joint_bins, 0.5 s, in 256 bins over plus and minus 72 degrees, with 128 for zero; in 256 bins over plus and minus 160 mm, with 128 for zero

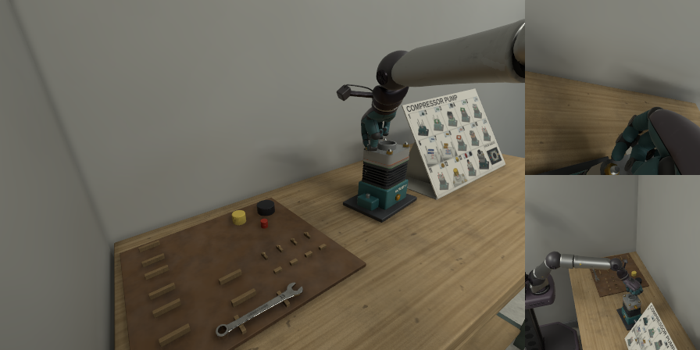R joints 53 45 44 61 -45 51 27, 641 -349 172, -1 0 -100, 80 -59 -1, 8, tips 17 30 107, 18 63 108, 7 44 74, -10 40 66, -21 39 59. Torso joints 594. Base. Camera 178 225 417, 82 -41 -40, -48 -87 -9

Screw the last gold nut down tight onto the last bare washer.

132 132 135 126 133 128 108 22 128 128 128 128 128 128 128 128 128 128 128 128 128 128 128 128 128 128 128
